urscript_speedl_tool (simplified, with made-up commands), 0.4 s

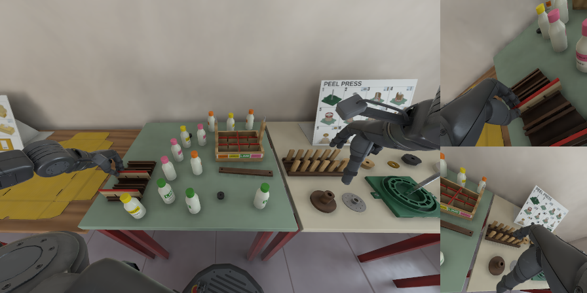R 288 273 235, 0 100 0, 35 0 94, 96, tips 15 -12 123, 24 105 124, 6 106 125, -10 40 66, -21 39 59. L -407 456 345, 0 100 0, -2 0 -100, 0, tips 15 -39 125, 24 -55 126, 7 -54 126, -10 -40 65, -21 -39 58. Base. Camera 514, -1 69 72, 100 2 0

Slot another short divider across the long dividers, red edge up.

right: speedl(in_tool([0.000, 0.000, 0.000, 0.00, 0.00, 0.00]), a=5)
right: rq_move(0)
right: set_thumb([0.000, 0.000, 0.000])
right: set_index([0.000, 0.000, 0.000])
right: set_middle([0.000, 0.000, 0.000])
right: set_ring([0.000, 0.000, 0.000])
right: set_little([0.000, 0.000, 0.000])
left: speedl(in_tool([-0.001, 0.000, -0.083, 0.00, 0.00, 0.00]), a=5)
left: rq_move(255)
left: set_thumb([0.000, 0.000, 0.000])
left: set_index([0.000, 0.001, -0.002])
left: set_middle([0.000, 0.000, 0.000])
left: set_ring([0.000, 0.000, -0.006])
left: set_little([0.002, -0.003, -0.003])
set_base([0.000, 0.000, 0.000])
